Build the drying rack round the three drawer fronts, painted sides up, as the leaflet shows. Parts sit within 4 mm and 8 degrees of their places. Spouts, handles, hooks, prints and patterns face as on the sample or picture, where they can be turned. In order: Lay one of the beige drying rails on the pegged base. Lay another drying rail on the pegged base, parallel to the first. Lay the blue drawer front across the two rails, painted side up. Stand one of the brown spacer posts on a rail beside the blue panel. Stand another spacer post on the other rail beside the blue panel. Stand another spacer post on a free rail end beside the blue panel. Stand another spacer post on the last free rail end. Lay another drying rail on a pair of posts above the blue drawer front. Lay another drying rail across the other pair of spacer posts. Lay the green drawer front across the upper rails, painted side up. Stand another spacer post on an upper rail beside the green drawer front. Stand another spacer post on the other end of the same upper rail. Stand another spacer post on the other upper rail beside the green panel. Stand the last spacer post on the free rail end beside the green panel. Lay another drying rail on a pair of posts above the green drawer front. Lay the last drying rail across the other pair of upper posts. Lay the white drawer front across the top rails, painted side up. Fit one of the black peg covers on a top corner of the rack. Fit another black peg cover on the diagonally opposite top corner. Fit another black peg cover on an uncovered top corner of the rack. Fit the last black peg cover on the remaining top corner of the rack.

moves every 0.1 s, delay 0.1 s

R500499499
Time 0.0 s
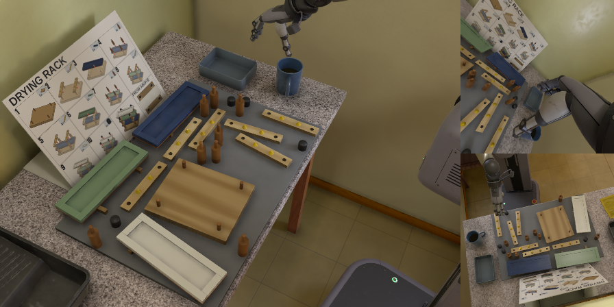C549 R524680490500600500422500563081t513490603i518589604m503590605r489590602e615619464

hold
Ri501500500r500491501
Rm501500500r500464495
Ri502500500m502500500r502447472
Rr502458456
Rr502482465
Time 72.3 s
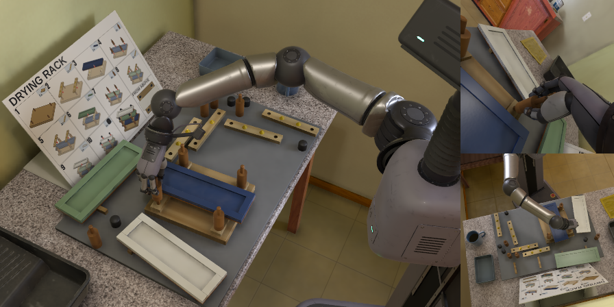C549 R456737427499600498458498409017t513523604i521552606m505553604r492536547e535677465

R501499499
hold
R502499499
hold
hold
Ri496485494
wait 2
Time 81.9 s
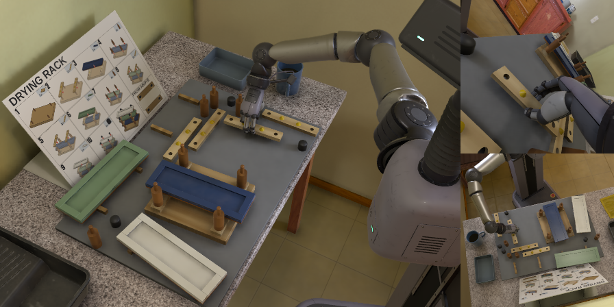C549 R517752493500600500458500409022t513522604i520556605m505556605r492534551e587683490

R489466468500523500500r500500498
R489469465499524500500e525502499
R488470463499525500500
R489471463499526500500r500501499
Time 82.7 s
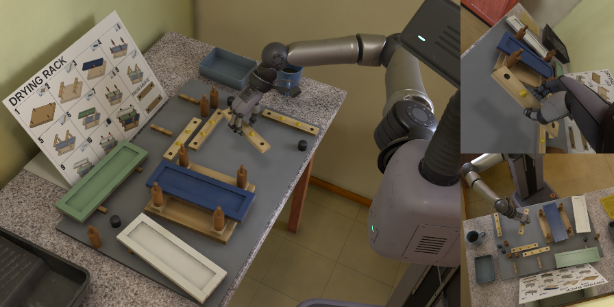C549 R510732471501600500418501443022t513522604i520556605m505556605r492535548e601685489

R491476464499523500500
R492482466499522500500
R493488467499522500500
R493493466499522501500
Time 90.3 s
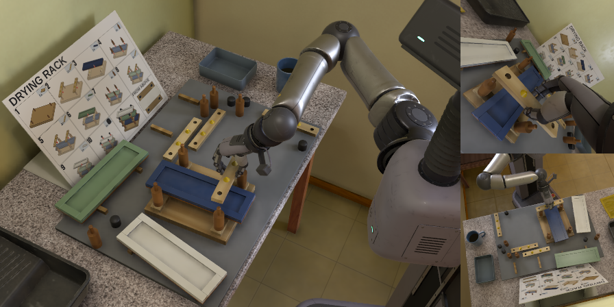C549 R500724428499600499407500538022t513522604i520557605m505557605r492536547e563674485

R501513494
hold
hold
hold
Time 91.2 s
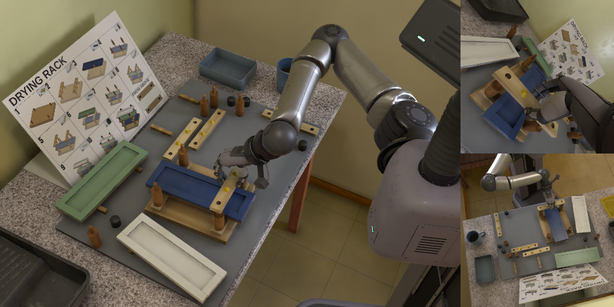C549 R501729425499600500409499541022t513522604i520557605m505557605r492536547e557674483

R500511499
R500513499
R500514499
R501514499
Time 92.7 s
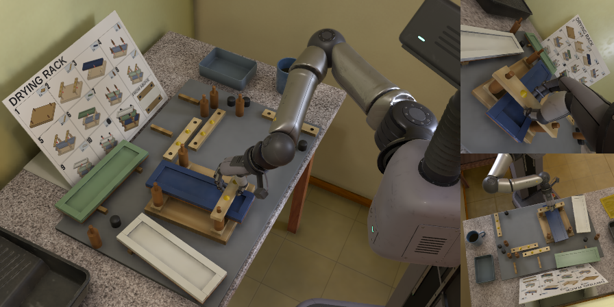C549 R501736425499600501409499541024t513521605i520558605m506557605r492536547e556677482

Rt500496500i500504500m500504500
Rt500495500i500505500m500505500r500499504
Rr500498505
Rr500498505
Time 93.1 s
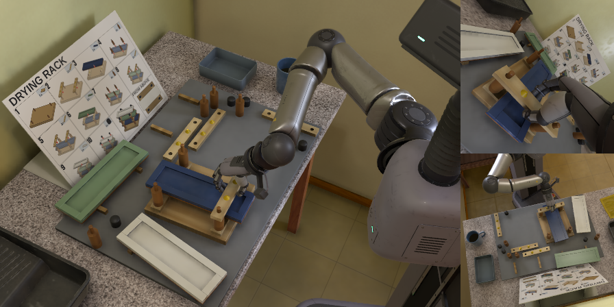C549 R501737425499600500409499541033t513517604i520562605m506562605r492535548e556677482

Rr500499504
Rr500500503
hold
Rr500500501
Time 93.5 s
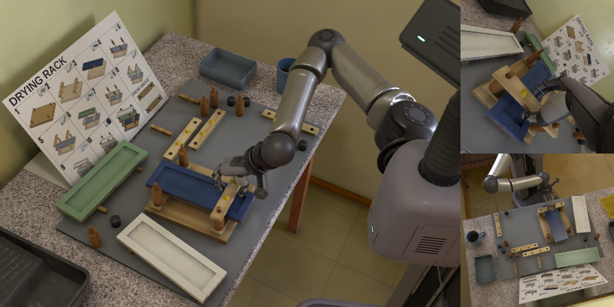C549 R501737425499600500409499541037t513515604i520564605m506564605r492534554e556677482

Rr500500501
R500497499
R500491499
R500482500
R497474504
R493470511
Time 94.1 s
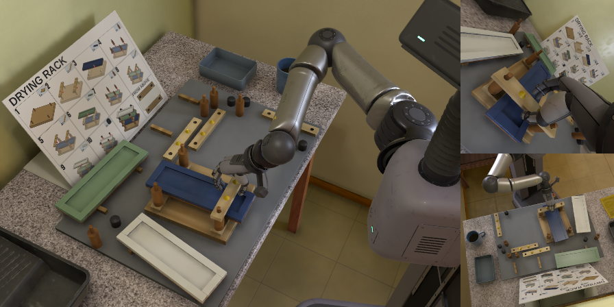C549 R501734425499600500409499541037t513515604i520564605m506564605r492534555e556676482

R487475519
R481483528500501500500
R474490538
R468493547500502500500
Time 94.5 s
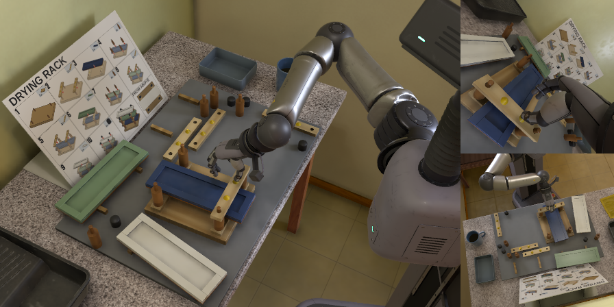C549 R497726430499600500409499541037t513515604i520564605m506564605r492534555e560674484

R463494554e515506506
R462495556500502500500
R464496553
R468497547500502500500
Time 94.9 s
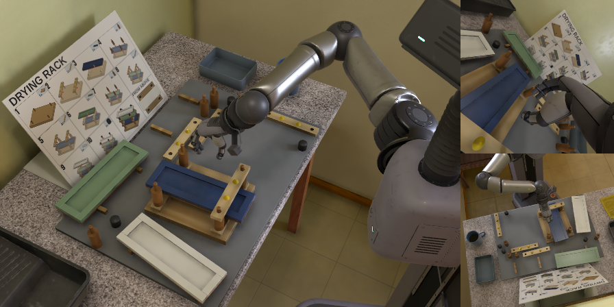C549 R486725446500600500409500543037t513515604i520564605m506564605r492534555e565675486

R474500538
R479506532
R480516530501501501500
R479527532501501501500
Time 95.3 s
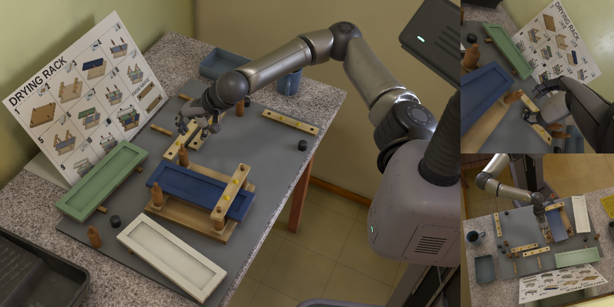C549 R477725460500600500410500544037t513515604i520564605m506564605r492534555e565675486

R476537535500502500500
R474544538
R476547535
R480547529e482517493
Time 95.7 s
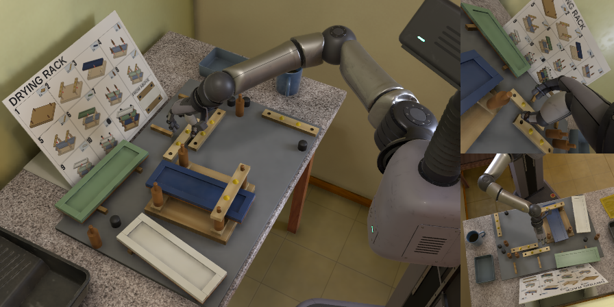C549 R470735472500600500411501545037t513515604i520564605m506564605r492534555e561677485

R488540518
R494532509
R499519503
hold
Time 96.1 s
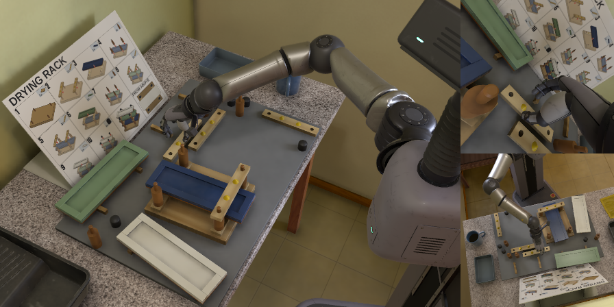C549 R464749479501600499411501546037t513515604i520564605m506564605r492534555e556682483

hold
hold
hold
R500505499
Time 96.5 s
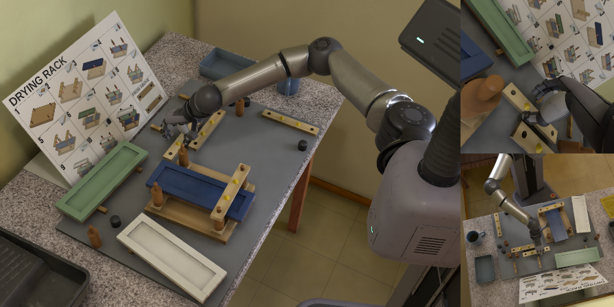C549 R464752480500600500411500546037t513515604i520564605m506564605r492534555e556683482

R500511499
R500516500
R500516500
R500511500
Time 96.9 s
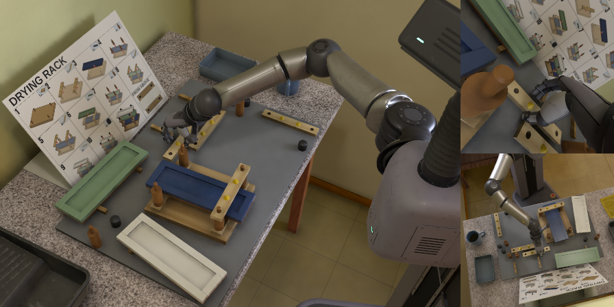C549 R464755480500600500411500546037t513515604i520564605m506564605r492534555e555684482

hold
hold
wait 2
Rt500505500i500495500m500495500
hold
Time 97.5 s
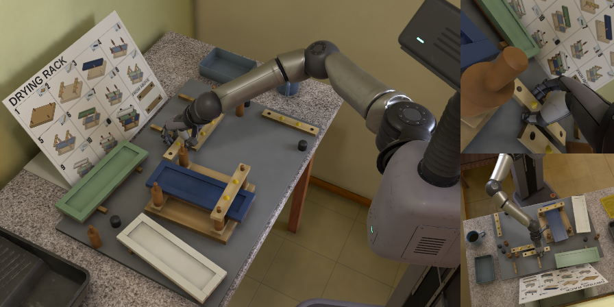C549 R464758480500600500411500546037t513515604i520564605m506564605r492534555e554685481

Rt500505500i500495500m500495500
R501499499t500504500i500495500m500495500
Rt500504500i500495500m500495500
Rt500499500i500495500m500499500
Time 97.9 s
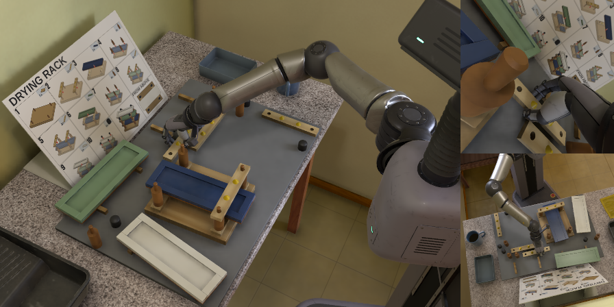C549 R464758480500600500411500546026t513520605i520558605m506558605r492534555e554685481

Rt500508498i499497499m499496498r500500499
Rt501518495i498493498m499493497r500500498
Rt502526491i498490496m499490495r500500497
Rm500490496
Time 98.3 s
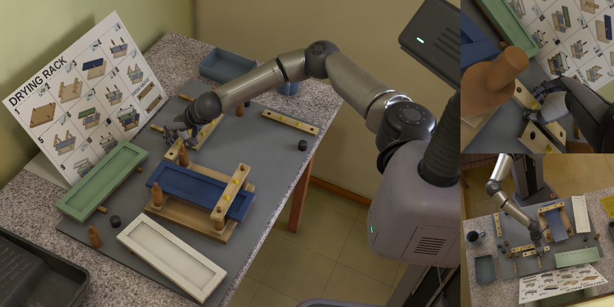C549 R464758480500600500411500546023t513521604i520556605m505556605r492534555e554685481

R500495499i499488497m500489496r500500498
R500488499t502523492i499488497m500488496r500500498
R500474498r500500498
R500458496
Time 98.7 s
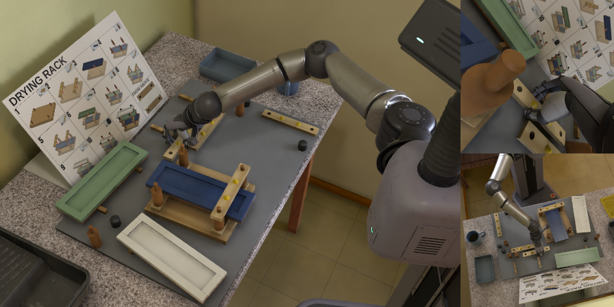C549 R464757480500600500411500546022t513522604i520556605m506556605r492534552e554684482

R500445490i498488496r500500498
R499439481e506483503
R499441471
R498446464501499500500r500501498
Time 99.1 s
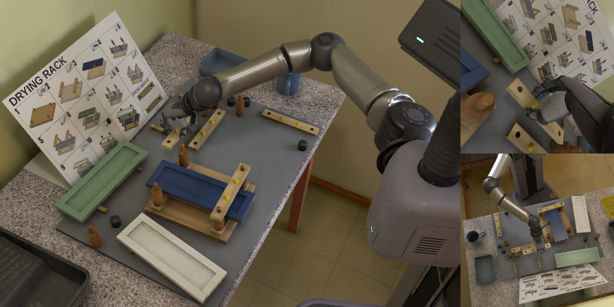C549 R464742478500600500411500546022t513522604i520556605m506556605r492534549e557679483

R498456462
R497467463
R497478459500498500500
R496487452500498499500t503523492r500501499
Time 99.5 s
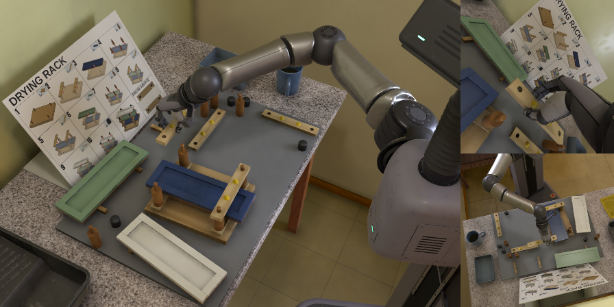C549 R463727466500600500411500545022t513522604i520556605m506556605r492535548e555674482

R496492443500497499500e477496485
R495495437
R495499439501498500500
R496503448
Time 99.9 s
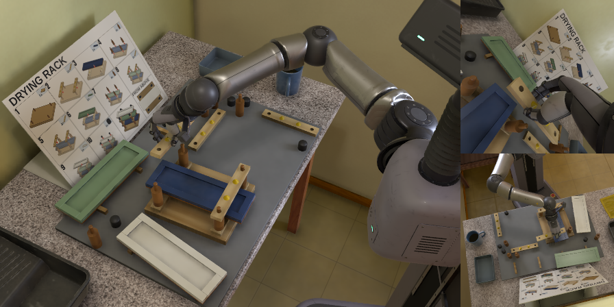C549 R461723450501600500410500543022t513522604i520556605m506556605r492536547e548672477

R498509463
R499514479500499500500
R500514490
hold
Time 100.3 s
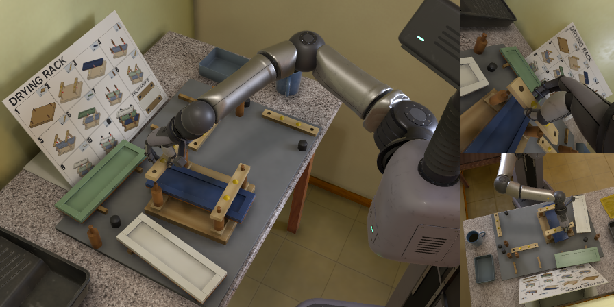C549 R460726436501600501409500542022t513522604i520556605m506556605r492536547e542672472

hold
hold
hold
R500499498503500500500
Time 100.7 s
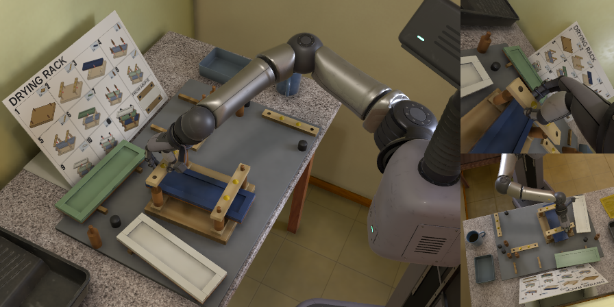C549 R460728436501600501409500541022t513522604i520556605m506556605r492536547e541672471

R500499498506500499500
R500498497508500499500
R500498497508500499500
hold
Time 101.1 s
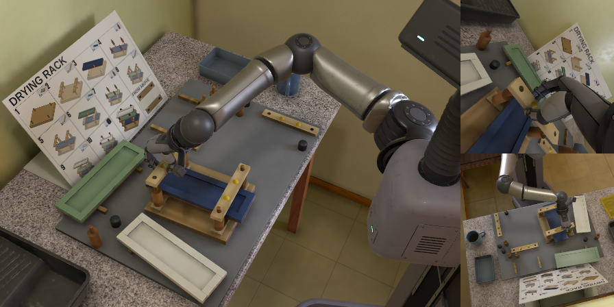C549 R460728435502600507409499541022t513522604i520556605m506556605r492536547e540672470

hold
hold
hold
hold
hold
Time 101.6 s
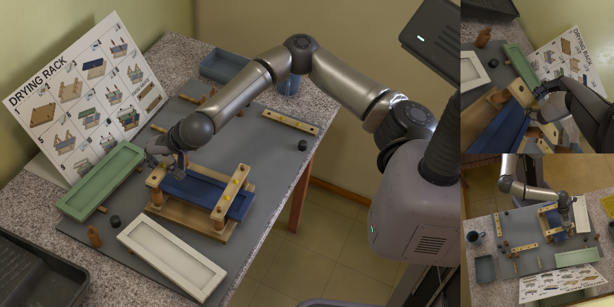C549 R460728435502599510409498541022t513522604i520556605m506556605r492536547e539671469

R501499499
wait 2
R501500498502500499500
R501501498503500498500
R501501498504500498500
R500501499505500498500e496503496
R500504499
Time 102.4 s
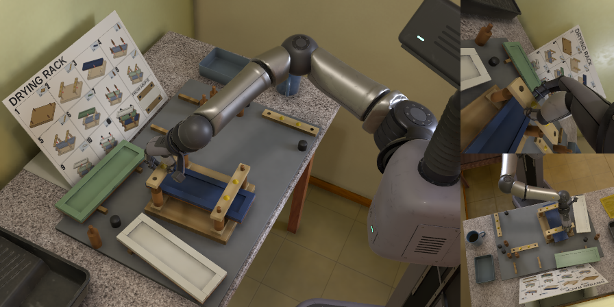C549 R460729435504599513409498541022t513522604i520556605m506556605r492536547e538671468

R501507498
R501510498
R501512499
R501514499
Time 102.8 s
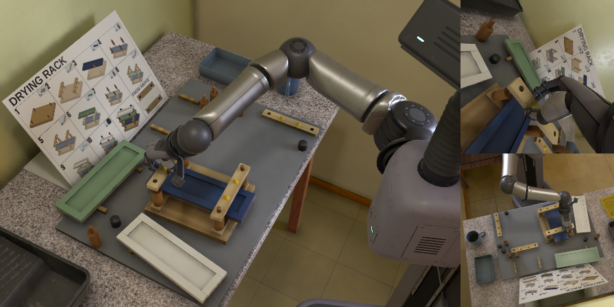C549 R460731435505599516409498541022t513522604i520556605m506556605r492536547e537672467

R501514499
R501512499
R501508499
R501504499
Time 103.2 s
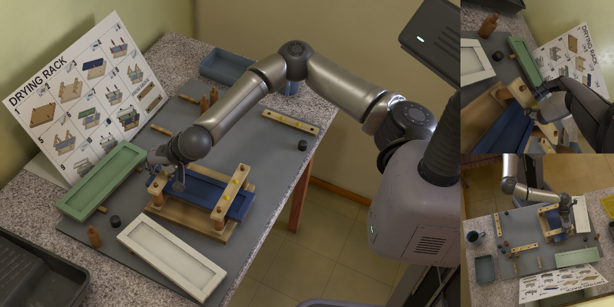C549 R460736435505599516409498541022t513522604i520556605m506556605r492536547e536674467

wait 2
R501500499t501518495i499491498m499491496
Rt500506499i500497499m500497499
Rt500499500i500501500m500501500
Rt500498500i500502500m500502500
Rt500497500i500503500m500503500
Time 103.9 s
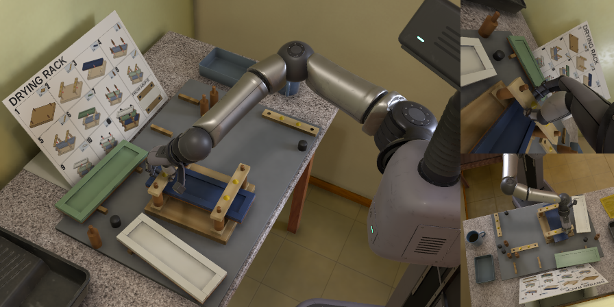C549 R460736435504599516409498541024t513520604i520557605m506557606r492536547e536674467

Rt500496500i500504500m500504500
Ri500504500m500504500r500499504
hold
Rr500499505
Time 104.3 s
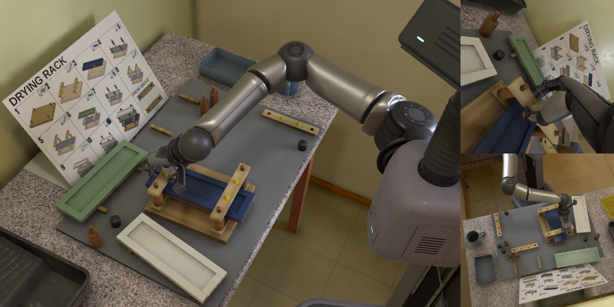C549 R460737435505599516409498541032t513517604i520561605m506561606r492535548e536675467

Rr500499505
Rr500499504
Rr500500503
R500498499
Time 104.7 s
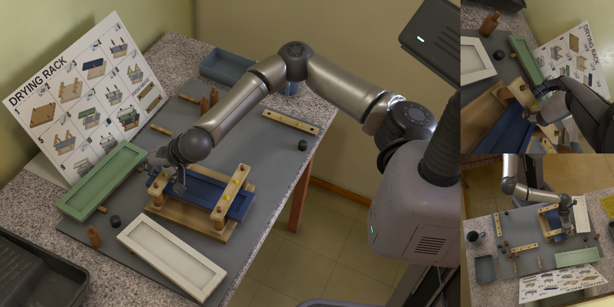C549 R460737435505599516409498541034t513516604i520562605m506563606r492534554e536675467

R500493499
R501486498
R501476498
R501469499
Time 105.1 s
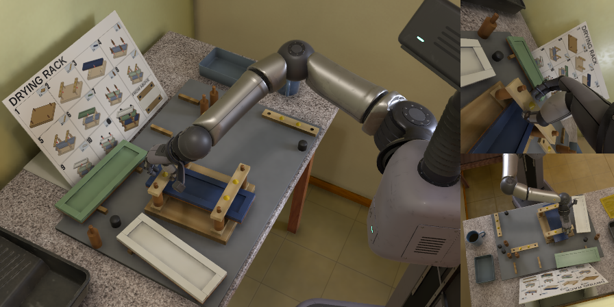C549 R460734435505599516409498541034t513516604i520562605m506563606r492534555e536674467

R501469499
R501475499e503493502
R501484499
hold
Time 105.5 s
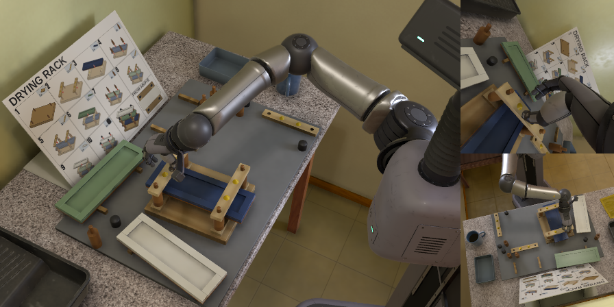C549 R460725435504599516409498541034t513516604i520562605m506563606r492534555e537670467

hold
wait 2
R500497499
R500491498e500491500
R500481498e500482500
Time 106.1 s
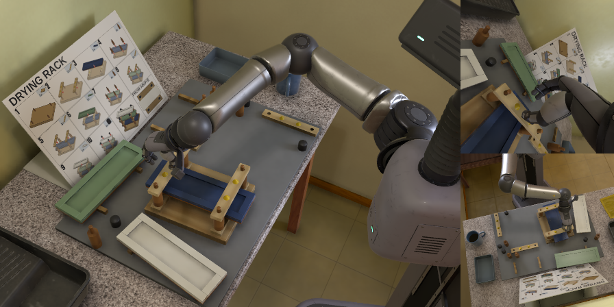C549 R460724435505599516409498541034t513516604i520562605m506563606r492534555e538670468

R501472498e500473500
R501468499e500469500
R501467499e500468500
R501471499e500471500
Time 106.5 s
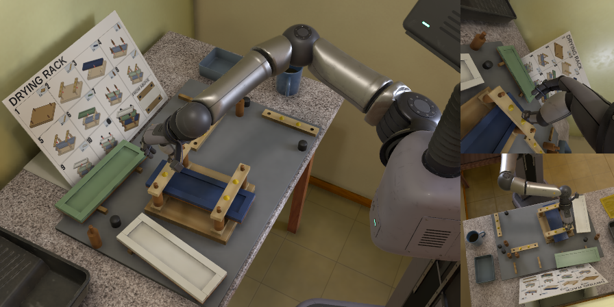C549 R460717435505599516409498541034t513516604i520562605m506563606r492534555e537663467

R501480499e500479500
hold
hold
R500498499
